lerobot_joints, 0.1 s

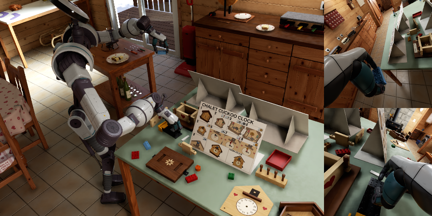R joints 46 56 -65 119 16 -90 118, 579 -289 53, 16 10 -98, 59 -81 1, 13, tips 24 34 134, 26 80 135, 9 56 79. L joints 45 63 -22 128 60 -83 31, 574 298 353, 1 0 -100, -97 26 -1, 34, tips 22 -24 153, 21 -101 155, 8 -56 78. Torso joints 551. Base. Camera 446 -1797 1295, 3 82 -58, 99 -10 -9
{"right_j1.pos": 46.4, "right_j2.pos": 55.7, "right_j3.pos": -65.4, "right_j4.pos": 118.8, "right_j5.pos": 15.5, "right_j6.pos": -90.4, "right_j7.pos": 117.9, "right_grip.pos": 11, "right_thumb_x.pos": 24.4, "right_thumb_y.pos": 34.0, "right_thumb_z.pos": 133.7, "right_index_x.pos": 26.1, "right_index_y.pos": 79.9, "right_index_z.pos": 135.4, "right_middle_x.pos": 8.8, "right_middle_y.pos": 55.6, "right_middle_z.pos": 79.0, "left_j1.pos": 45.1, "left_j2.pos": 62.8, "left_j3.pos": -22.3, "left_j4.pos": 128.3, "left_j5.pos": 60.3, "left_j6.pos": -83.0, "left_j7.pos": 30.8, "left_grip.pos": 29, "left_thumb_x.pos": 21.7, "left_thumb_y.pos": -24.1, "left_thumb_z.pos": 153.0, "left_index_x.pos": 21.3, "left_index_y.pos": -101.0, "left_index_z.pos": 154.6, "left_middle_x.pos": 8.4, "left_middle_y.pos": -56.0, "left_middle_z.pos": 78.5, "t1.pos": 551.2, "forward.pos": 0.0, "left.pos": 0.0, "turn_left.pos": 0.0}

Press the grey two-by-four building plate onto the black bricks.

{"right_j1.pos": 45.6, "right_j2.pos": 55.4, "right_j3.pos": -65.8, "right_j4.pos": 117.9, "right_j5.pos": 14.5, "right_j6.pos": -89.1, "right_j7.pos": 117.9, "right_grip.pos": 0, "right_thumb_x.pos": 24.5, "right_thumb_y.pos": 38.9, "right_thumb_z.pos": 131.7, "right_index_x.pos": 26.6, "right_index_y.pos": 75.1, "right_index_z.pos": 133.3, "right_middle_x.pos": 8.8, "right_middle_y.pos": 55.6, "right_middle_z.pos": 79.4, "left_j1.pos": 45.1, "left_j2.pos": 62.9, "left_j3.pos": -22.3, "left_j4.pos": 128.3, "left_j5.pos": 60.3, "left_j6.pos": -83.0, "left_j7.pos": 30.8, "left_grip.pos": 16, "left_thumb_x.pos": 24.9, "left_thumb_y.pos": -59.6, "left_thumb_z.pos": 142.9, "left_index_x.pos": 26.7, "left_index_y.pos": -64.1, "left_index_z.pos": 146.7, "left_middle_x.pos": 8.4, "left_middle_y.pos": -55.4, "left_middle_z.pos": 79.1, "t1.pos": 551.1, "forward.pos": 0.0, "left.pos": 0.0, "turn_left.pos": 0.0}
